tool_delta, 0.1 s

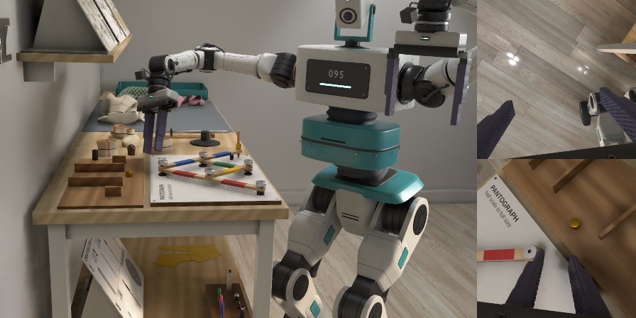R -234 373 1586, -3 87 -49, -76 30 58, 36. L 380 179 1142, 0 100 0, -76 0 65, 128. Base. Camera 452, 1 24 97, 100 -3 0

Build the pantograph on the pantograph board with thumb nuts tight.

R541514524488505466500 L500500500500500500500 B500500500
